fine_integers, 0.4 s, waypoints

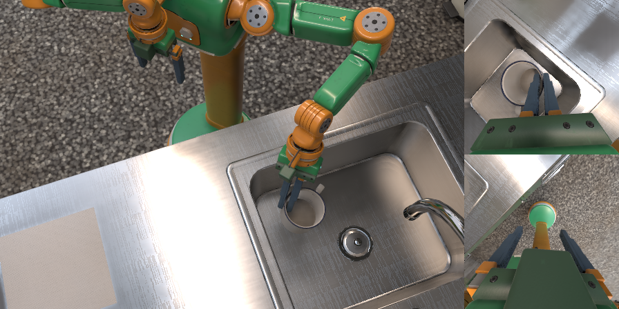R 226 28 1082, 0 0 -100, 0 -100 0, 80. L 350 382 978, 48 8 -87, 4 -100 -7, 8. Camera 626 392 1925, -32 -16 -93, -44 90 0
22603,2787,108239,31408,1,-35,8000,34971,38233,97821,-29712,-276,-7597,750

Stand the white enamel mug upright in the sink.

22685,2815,108217,31385,21,-37,8000,35000,41029,85941,-28999,-3737,-7134,0
